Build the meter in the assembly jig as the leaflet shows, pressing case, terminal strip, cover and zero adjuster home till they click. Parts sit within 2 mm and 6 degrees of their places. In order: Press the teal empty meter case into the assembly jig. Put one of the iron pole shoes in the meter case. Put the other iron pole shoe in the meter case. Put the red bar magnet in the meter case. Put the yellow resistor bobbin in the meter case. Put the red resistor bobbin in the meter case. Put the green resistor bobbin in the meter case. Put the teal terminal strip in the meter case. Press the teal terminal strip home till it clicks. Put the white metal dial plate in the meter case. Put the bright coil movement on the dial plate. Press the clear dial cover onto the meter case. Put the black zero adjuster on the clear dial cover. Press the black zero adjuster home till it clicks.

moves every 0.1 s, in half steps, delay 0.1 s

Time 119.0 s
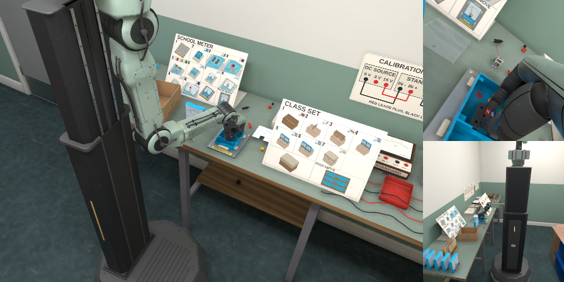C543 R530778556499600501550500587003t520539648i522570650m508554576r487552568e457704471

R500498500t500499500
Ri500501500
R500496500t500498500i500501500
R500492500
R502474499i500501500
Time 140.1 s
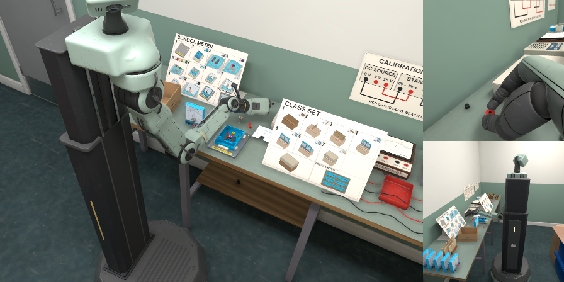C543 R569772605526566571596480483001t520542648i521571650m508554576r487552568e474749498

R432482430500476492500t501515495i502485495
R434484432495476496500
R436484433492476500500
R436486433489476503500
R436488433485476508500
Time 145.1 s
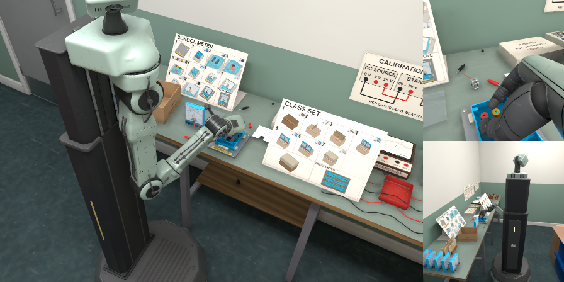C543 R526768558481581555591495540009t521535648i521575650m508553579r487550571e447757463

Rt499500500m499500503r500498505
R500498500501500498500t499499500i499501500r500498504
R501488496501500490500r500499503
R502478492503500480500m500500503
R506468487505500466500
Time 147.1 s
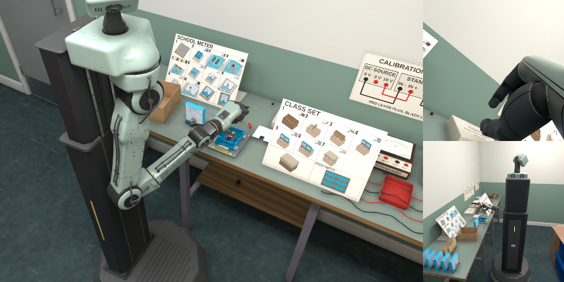C543 R538741549558560555543420542011t519535648i520577650m508552589r487548580e430753449

B487500498
B479500496
B470500494
B462500493
B456500492
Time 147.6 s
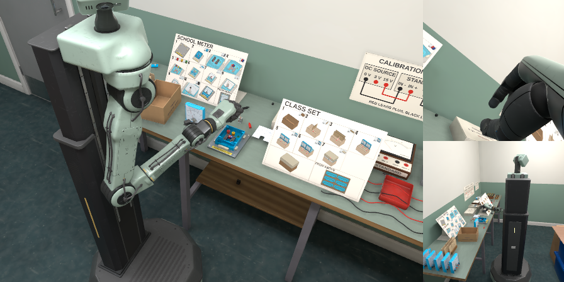C543 R530741551558560555544420541011t519535648i520577650m508552589r487548580e421753453

B451500491
B446501490
B442501489
B441501491
B441501491
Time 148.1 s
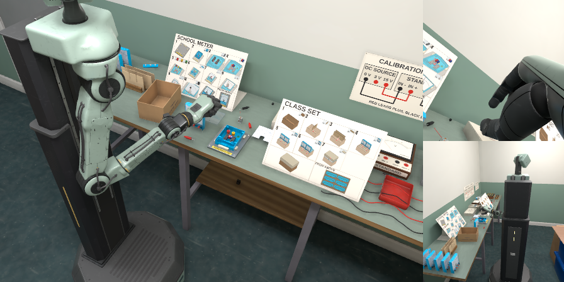C543 R507741560560560553545420539011t519535648i520577650m508552589r487548580e395753465

B441501490
B443500491
B447500492
B452500491
B458500492
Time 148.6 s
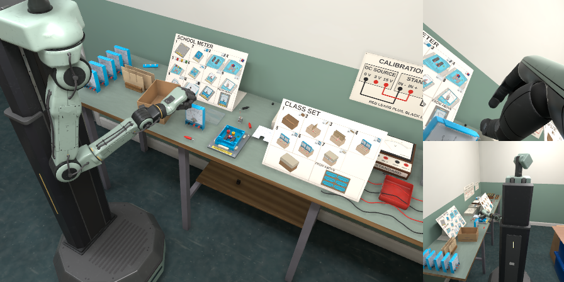C543 R483741570562560551546420538011t519535648i520577650m508552589r487548580e366753480

B465500493
B473500495
B482500497
B491500498
R502502499500500500500 B497500501
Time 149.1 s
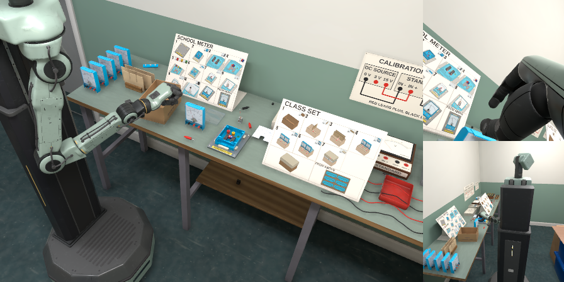C543 R467741577563560549547420537011t519535648i520577650m508552589r487548580e350753489

B500500508
B501500516
B500500524
B500500532
R499498502 B500500539
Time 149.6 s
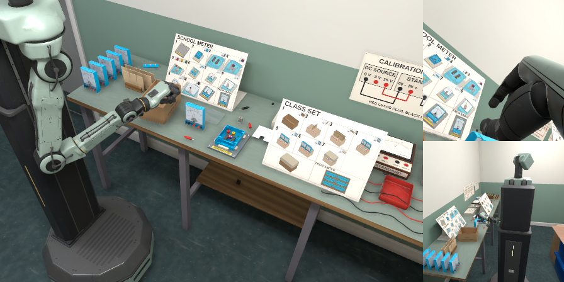C543 R464741582561560552546420539011t519535648i520577650m508552589r487548580e350753489

B500500545
B500500550
B500500555
B500500559
B500500562
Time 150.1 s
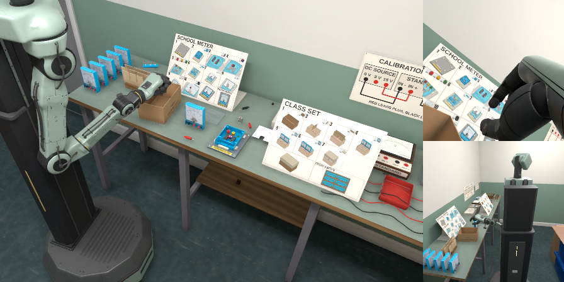C543 R450741601551560562538420546011t519535648i520577650m508552589r487548580e355753489

B500500564
B500500565
B500500565
B500500564
B500500562
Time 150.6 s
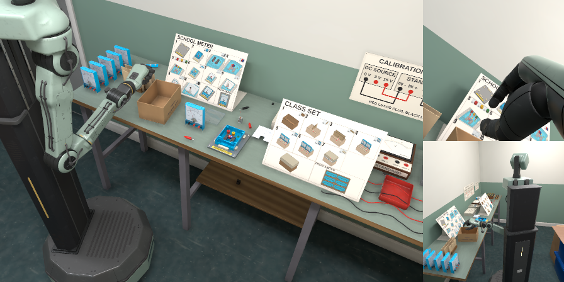C543 R425741622534560572525420554011t519535648i520577650m508552589r487548580e361753490

B500500558
B500500553
B500500549
B500500544
B500500537
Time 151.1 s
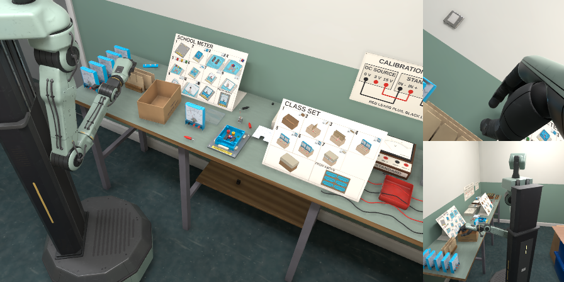C543 R400741634517560578513420559011t519535648i520577650m508552589r487548580e367753492

B500500530
B500500522
B500500514
R502500499 B500500506
hold
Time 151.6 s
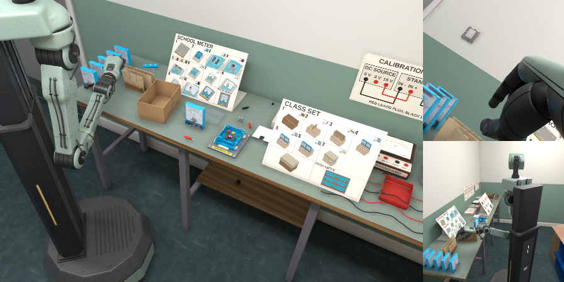C543 R387741639509560579507420560011t519535648i520577650m508552589r487548580e369753493

R500500500
hold
hold
R506500514488496497500
R512500530479490492500
R520502549474486491500
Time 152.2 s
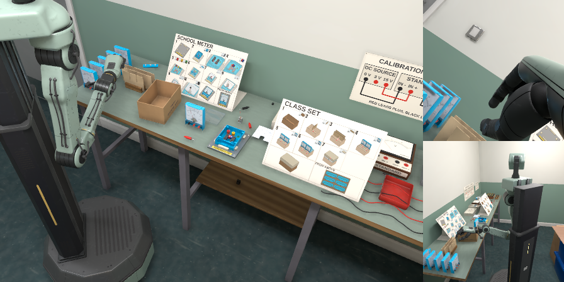C543 R388741641508564576504423564011t519535648i520577650m508552589r487548580e369754495

R525504561472484490500
R528504566471482492500
R530506566472482495500
R532506567475482493500
R532508565472480495500
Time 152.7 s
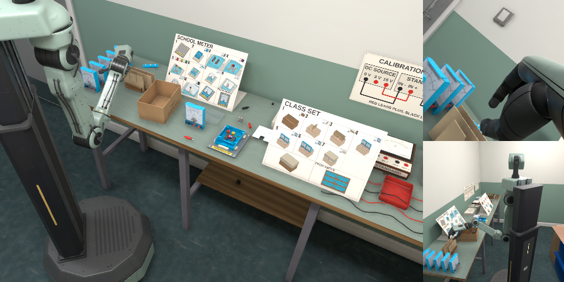C543 R395744657503581558486443581011t519535648i520577650m508552589r487548580e376757526

R534510563472478496500
R535512561471476498500
R535516555471476500500
R534518549470474502500
R534520542470474502500
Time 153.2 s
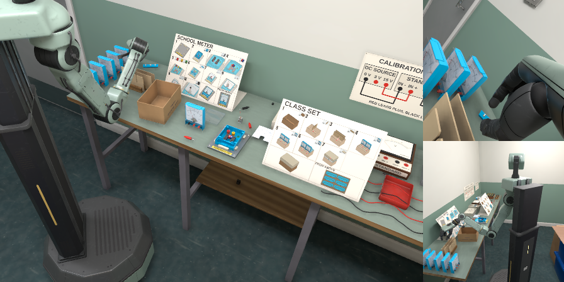C543 R404749673494594533465467588011t519535648i520577650m508552589r487548580e391748558

R530520533472478505500
R526522526473480507500
R521522522476480506500
R516522519479484507500
R514522516481486507500
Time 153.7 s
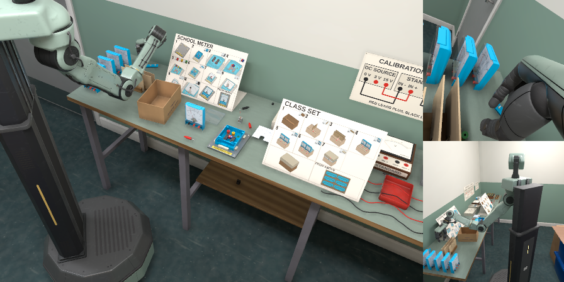C543 R411755680484599505447487584011t519535648i520577650m508552589r487548580e404732580

R515522514481486507500
R511524511483486508500
R508528508485488508500
R507528506486490506500
R503518503491494504500
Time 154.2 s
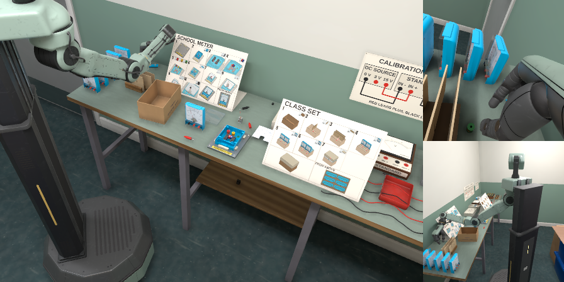C543 R414763683477596485437496577011t519535648i520577650m508552589r487548580e411716593

hold
hold
hold
hold
R497524495
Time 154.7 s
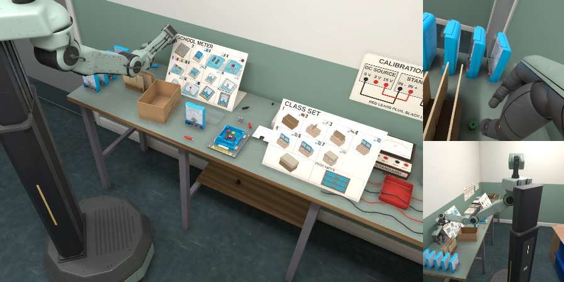C543 R414764683476596483436498576011t519535648i520577650m508552589r487548580e412711596

R493546488
R483560485
R480562488
R486554492
R495538496
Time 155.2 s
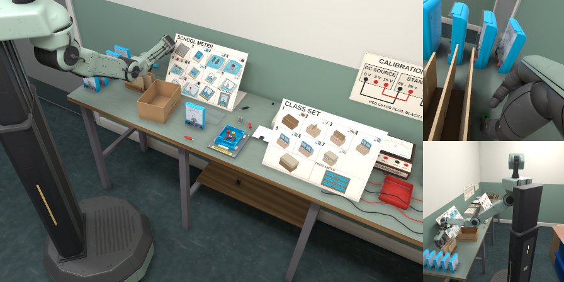C543 R410778680476595482436498576011t519535648i520577650m508552589r487548580e410716593

R500520500
hold
R500498500
hold
Rt500501500i500498500
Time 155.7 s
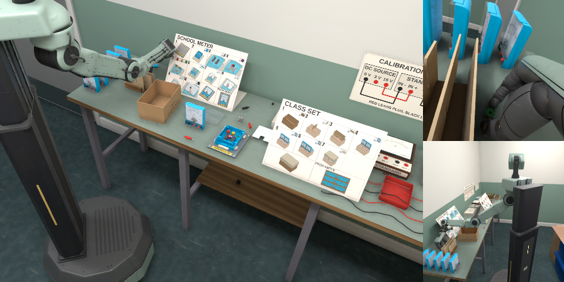C543 R410782680476596483436498576011t520535648i520577650m508552589r487548580e410716593

Rt500504500i501494500
hold
Rt500504500i501494500
Rt500504500i501495500
Rt500501500i500498500
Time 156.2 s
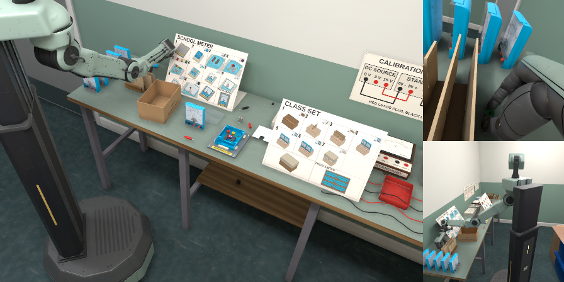C543 R410782680476596483436498576004t520539649i522571651m508552589r487548580e410716593

Rt500505499i500494498m500500499r500500499
Rt501511496i502488495m500500496r500500496
Rt502516495i503484494
Rm500500496r500500496
Rt502516495m500500496r500500497
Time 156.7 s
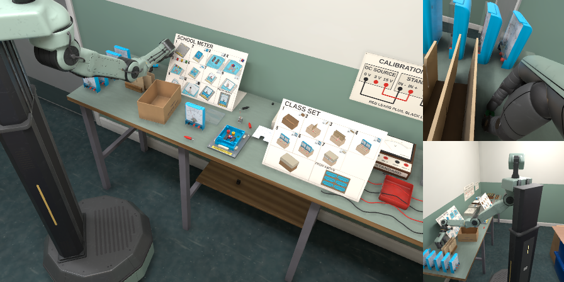C543 R410782680476596483436498576001t519540648i522568650m508553586r487548576e410716593

Rt503516495m500500496r500500497
Rm500500496r500501497
R500496500m500500496r500501497
R500474500
R500446500m500500497r500501497
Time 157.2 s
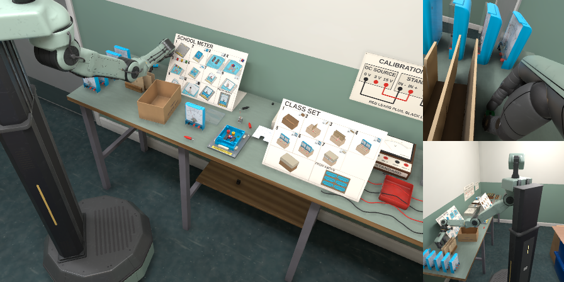C543 R410781680476596483436498576001t519541648i522569650m508553579r487549571e410716593

R501422498
R501410498500500500500m500501498r500501498
R503424497505508497500
R508446494511516497500t504515496m500501499r500502499
R508458492514518495500
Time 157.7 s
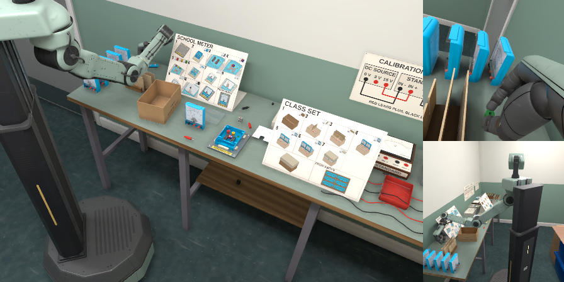C543 R411761680478597487439496579001t519541648i522569650m508554576r487551568e409720591

R510458492514518494500
R516458488516524494500
R525458484521530493500
R533460478523532492500
R540460474525538490500
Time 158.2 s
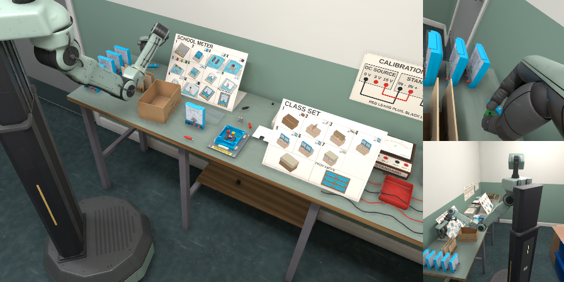C543 R416748677484598509459485590002t519541648i522569650m508554576r487552568e406732579

R550462470529542491500
R555466467531544492500
R559472466531544494500
R561478465530544496500
R566482462530546496500
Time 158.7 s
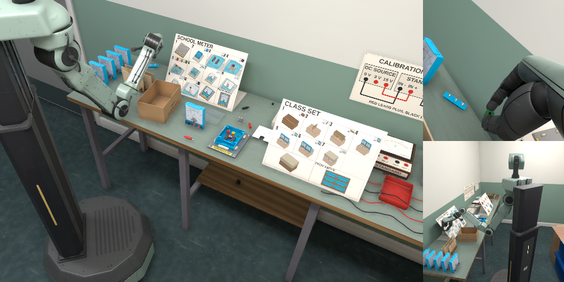C543 R429739671499593537491463592002t519541648i522569650m508554576r487552568e400745561

R569484459530546498500t504516495
R572486456529546500500
R575490452531548500500
R576494450531548502500
R577498446528548505500
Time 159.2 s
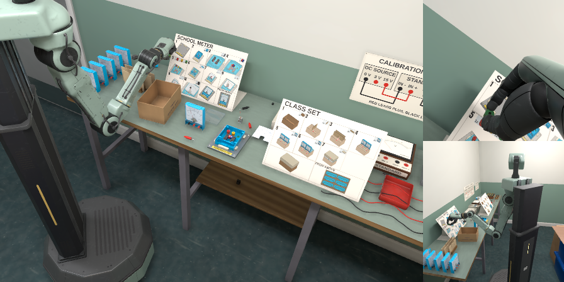C543 R452734658522577559532437571002t520541648i522569650m508554576r487552568e391753543

R580500443527548507500
R580502441525546507500
R577504438522546510500
R576506434521546514500
R577506430521546514500
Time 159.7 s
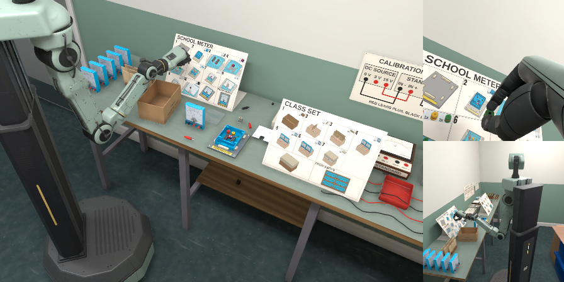C543 R474733642542566562562429533002t520541648i522569650m508554576r487552568e385755534

R578510428519546515500
R574512425516546519500
R573512423513544520500
R569514421511544522500
R570516420510546524500
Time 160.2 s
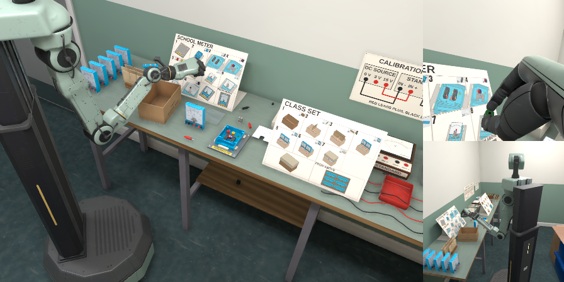C543 R495735621554565553580440492002t520541648i522569650m508554576r487552568e386755533

R567516421510546524500
R563520420510546525500
R562522417507546527500
R562522417505546526500
R560524417505548526500
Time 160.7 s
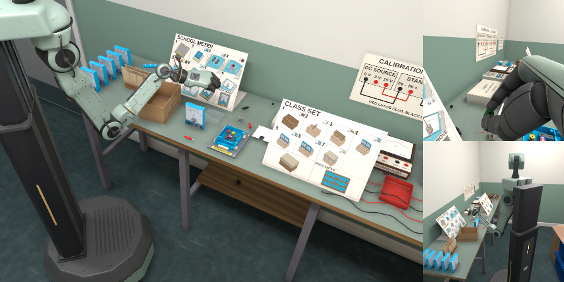C543 R513740598557574537580462453002t520541648i522569650m508554576r487552568e395753538

R558528418505548528500
R557530422505548528500
R554532426505550528500
R551536427505550526500
R546540432503550526500
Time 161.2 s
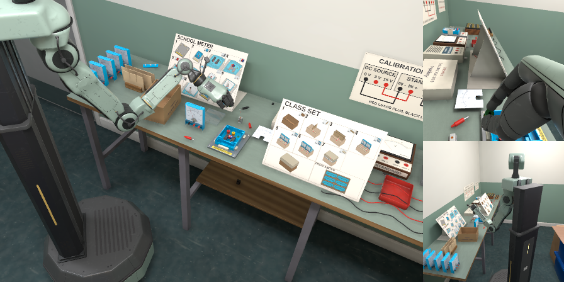C543 R526748577550585520560483422002t520541648i522569650m508554576r487552568e413746545

R542542439501550525500
R535544449502546521500
R530546458503542519500
R521552468502540517500
R514560481501534513500
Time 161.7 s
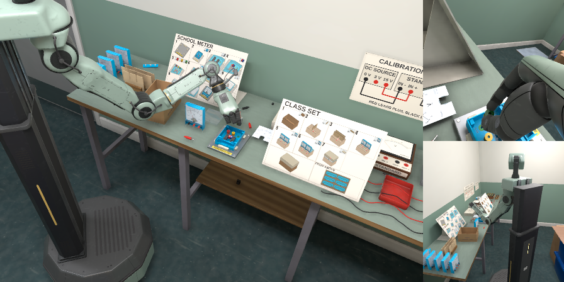C543 R537762560534594503518497402002t520541648i522569650m508554576r487552568e432734550

R506556491502522509500t505516495
R503542497
R500524500
hold
R500500500
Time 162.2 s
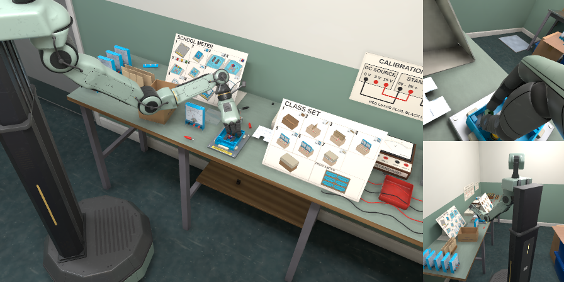C543 R538774558529596499505498400002t522540648i522569650m508554576r487552568e439727551

hold
R500500500
R499502502
R496504505499500502500t502516495
R498504506
R501504504
